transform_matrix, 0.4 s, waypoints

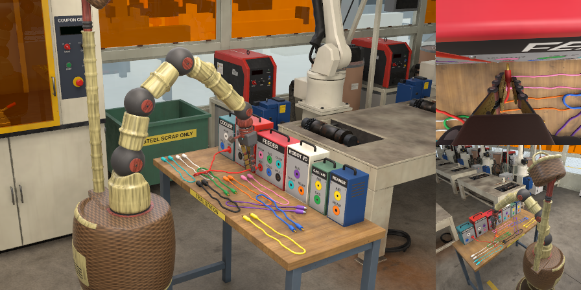R 655 79 67, 19 0 -98, 0 -100 0, 14. Base. Camera -619 -1742 958, 49 81 -34, 86 -51 1
matrix: 0.983 0.001 0.186 0.655 0.001 -1.000 0.003 0.079 0.186 -0.003 -0.983 0.067; gripper: 0.014
base: 0.000 0.000 0.000

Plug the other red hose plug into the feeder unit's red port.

matrix: 0.982 0.001 0.191 0.667 0.002 -1.000 -0.002 0.079 0.191 0.002 -0.982 0.067; gripper: 0.000
